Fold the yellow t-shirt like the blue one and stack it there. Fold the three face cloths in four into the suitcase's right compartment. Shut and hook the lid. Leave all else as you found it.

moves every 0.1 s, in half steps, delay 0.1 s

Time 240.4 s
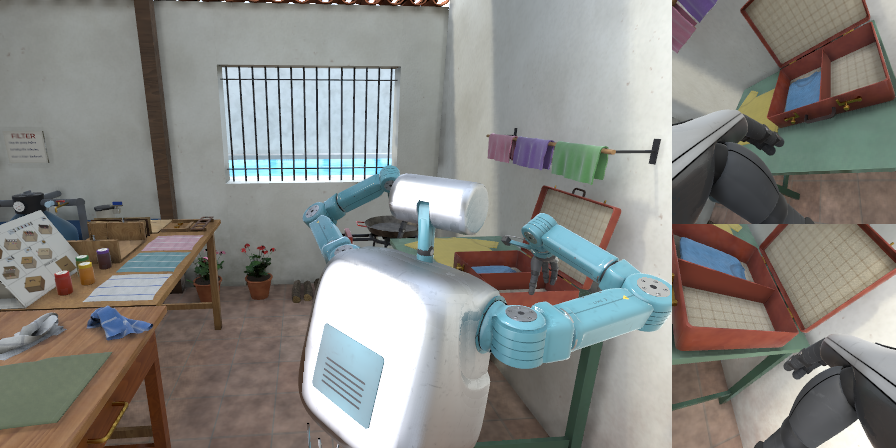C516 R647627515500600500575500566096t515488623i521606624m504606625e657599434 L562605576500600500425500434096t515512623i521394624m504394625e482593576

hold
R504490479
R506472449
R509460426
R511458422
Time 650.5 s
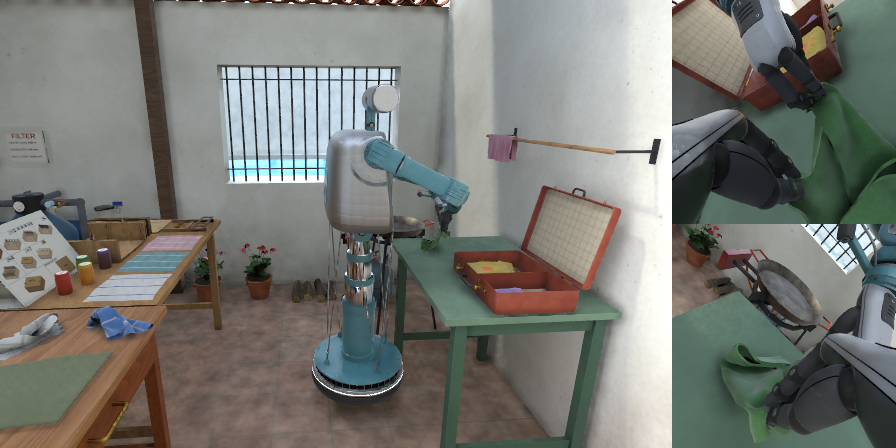C516 R627641704500600501493499600000t512537625i522548625m504552626e607576615 L633641733501600499440501580000t515463626i520448626m502450626e569581804

R515464488504536500500 L507466505498476498500
R515466488504536500500 L504466503498476498500
R514466486504536500500 L505466505498476496500
R514464486504536500500 L505464505498476496500
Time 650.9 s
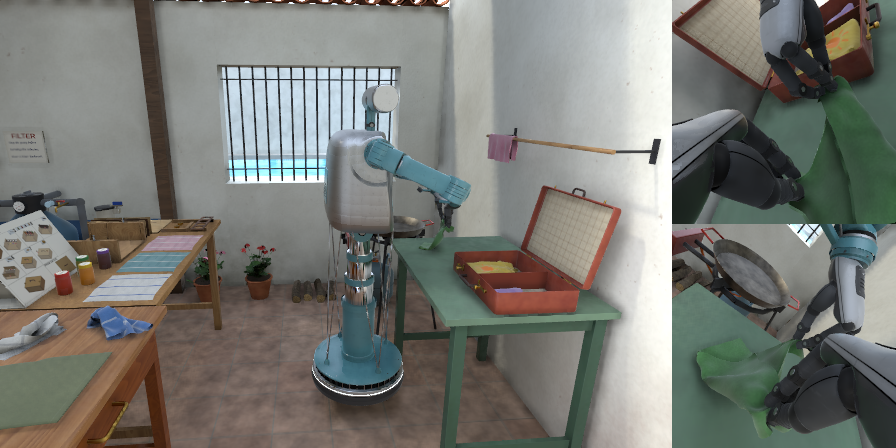C516 R631633702502600504518496598000t512538625i522548625m504552626e607574608 L635633734503600497427504568000t515463626i520448626m502450626e568580806

R513466488504536500500 L505464505498478498500e499492506
R515466488504536500500 L507466505498478498500e500492504
R514466486504536500500 L507466505498476496500e500496502
R516464486504536500500e497496488 L504466503498476496500
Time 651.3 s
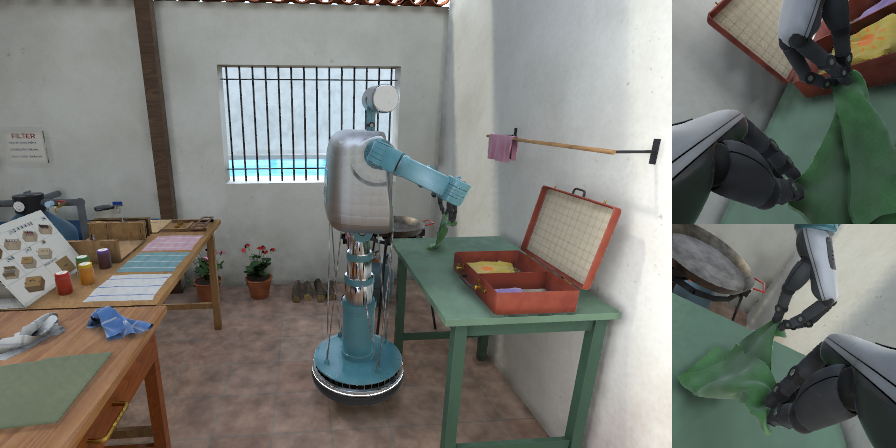C516 R634626699504600507543493590000t511538625i522548625m504552626e605574604 L636626735506600496417507555000t514463626i520448626m502450626e567579807

R515468490504534500500e500496496 L504468503500478496500
R515470492502534498500 L508470503500478496500
R515472492502534498500 L509472505500478496500
R515472494502534498500 L509470505500478498500
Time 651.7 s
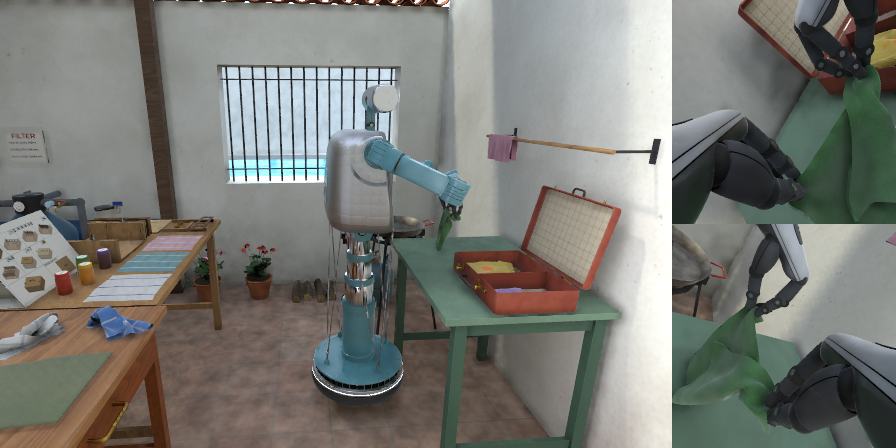C516 R637619697506599508565490576000t511538625i522547625m504553626e604573602 L637619736509599496409510540000t514463626i520448626m502450626e567579807

R515472494500534496500 L509472505500478498500
R515472492500534496500 L508472503500478496500
R515472492501534496500 L508472503500478496500
R515472492502532498500 L508470503500478496500
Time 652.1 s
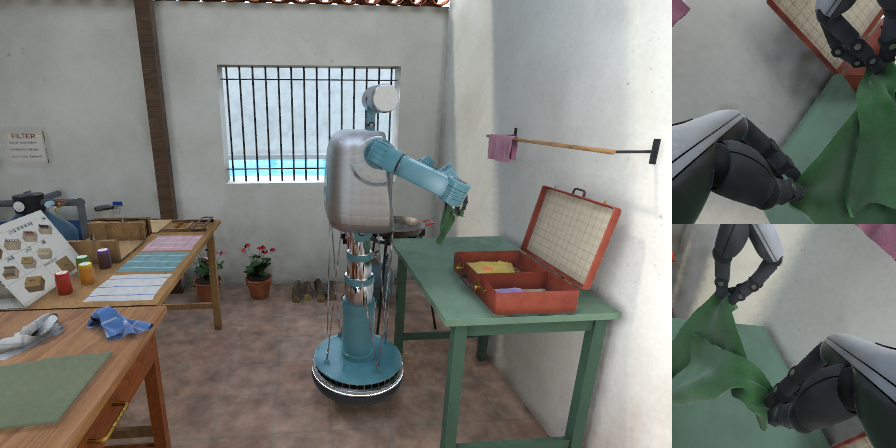C516 R640613695510599507581488557000t510538625i522547625m504553626e605574605 L639613737512599497404512525000t514463626i520448626m502450626e569580805

R515472492500532498500 L508470503500480496500
R515472494500534496500 L506472503502480498500
R515474492500534496500e513490527 L509472505502478498500
R515472492501534496500 L509472505500478496500
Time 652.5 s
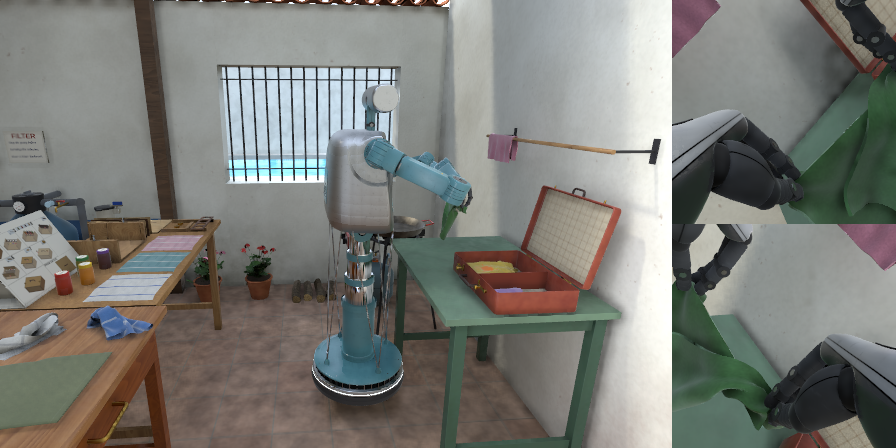C516 R644607694514599505592485536000t510539625i522547625m504553626e607574610 L641607737515599499402515510000t514463626i520448626m502450626e573580802

R517472492502534498500 L509472505500478496500
R515474494500532498500 L506474503500480498500
R509484495500520498500 L504482503500486498500
R503494496
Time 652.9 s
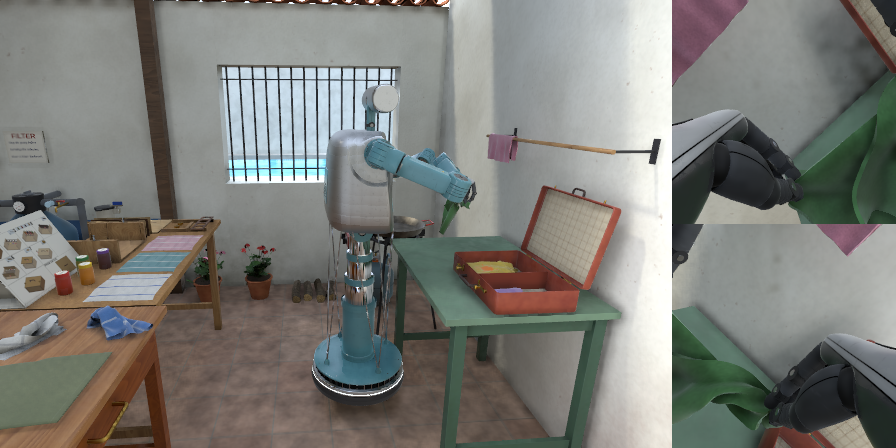C516 R647601692517599503598483512000t509539625i522546624m504554626e609572616 L643601738517599501402517494000t514463625i520448626m502450626e577580798

hold
Rm501486493
hold
hold
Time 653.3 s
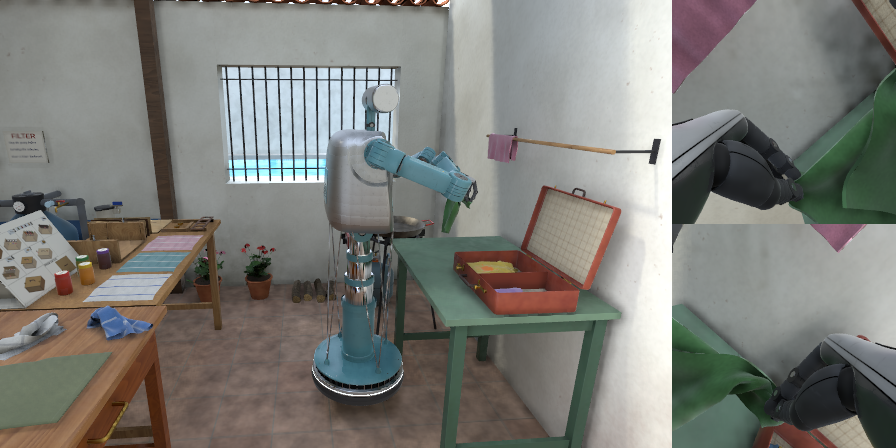C516 R647600692517598502598483509000t510543624i521540622m504556627e610572616 L643600738518598501402518491000t513463625i520448626m502450626e578580798

hold
hold
hold
hold
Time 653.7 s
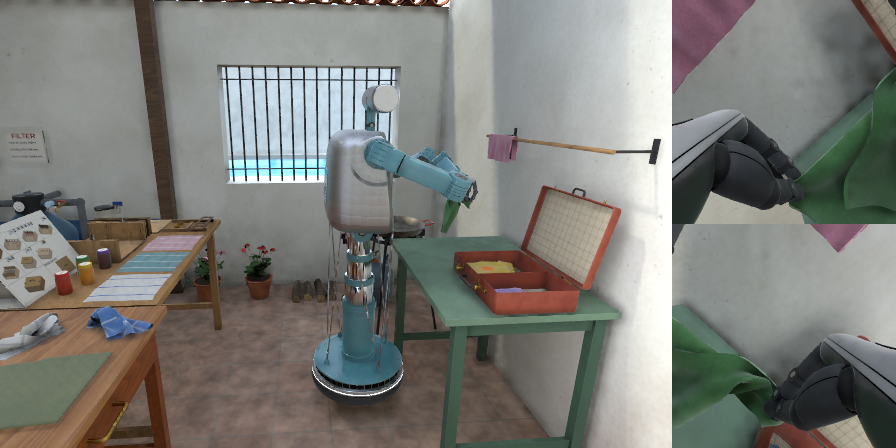C516 R647600692517598502598483509000t510543624i521540622m504556627e610572616 L643600738518598501402518491000t513463625i520448626m502450626e578580798

hold
hold
hold
hold
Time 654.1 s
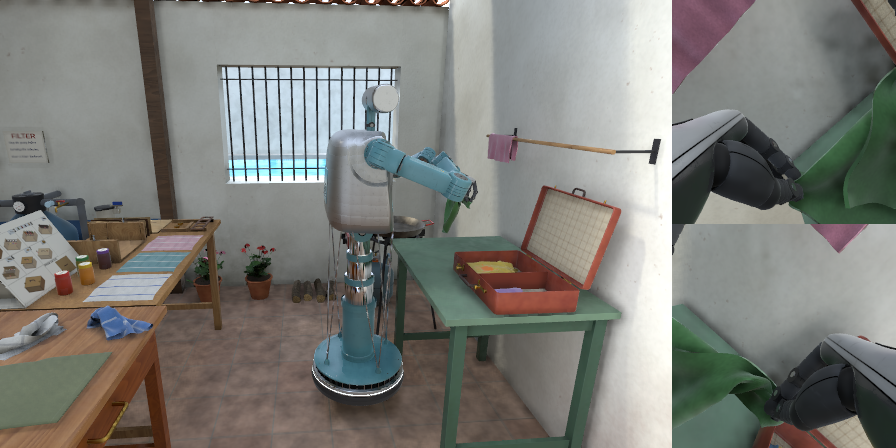C516 R647600692517598502598483509000t510543624i521540622m504556627e610572616 L643600738518598501402518491000t513463625i520448626m502450626e578580798

hold
hold
hold
hold
